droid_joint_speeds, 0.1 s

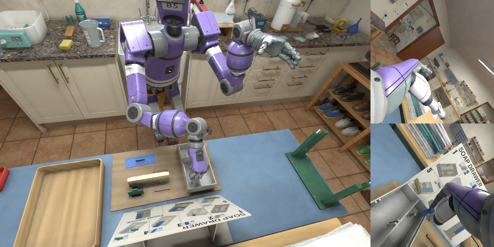R joints 76 19 -44 84 8 -90 34, 643 -166 113, 2 -30 -95, 99 -9 5, 5, tips 15 32 124, 16 59 125, 7 45 63, -10 43 55. L joints 85 4 -5 127 3 -95 99, 563 140 565, 78 -63 3, -63 -78 2, 96, tips 15 12 123, 21 -106 124, 4 -106 125, -13 -107 122. Torso joints 432. Base. Camera 897 -399 863, -54 35 -77, 46 88 7

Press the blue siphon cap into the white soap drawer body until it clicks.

[-0.06, -0.12, -0.08, -0.22, -0.24, 0.06, 0.24, 1.00, 0.000, 0.000, 0.000, 0.000, 0.000, 0.000, 0.000, 0.000, 0.000, 0.000, 0.000, 0.000, 0.00, 0.00, 0.00, 0.00, 0.00, 0.00, 0.00, 0.00, 0.000, 0.000, 0.000, 0.000, 0.000, 0.000, 0.000, 0.000, 0.000, 0.000, 0.000, 0.000, 0.000, 0.000, 0.000, 0.00]
